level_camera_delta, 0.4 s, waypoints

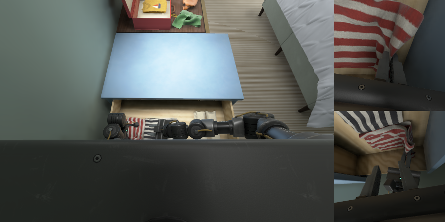R -90 749 214, -71 67 21, -15 14 -98, 35. L -252 849 190, -1 97 -23, -1 -23 -97, 5. Base. Head 0 66. Camera 1547, 0 91 41, 100 0 0

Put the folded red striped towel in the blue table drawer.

R516482500500500492500 L500522485484500500502 B500500500
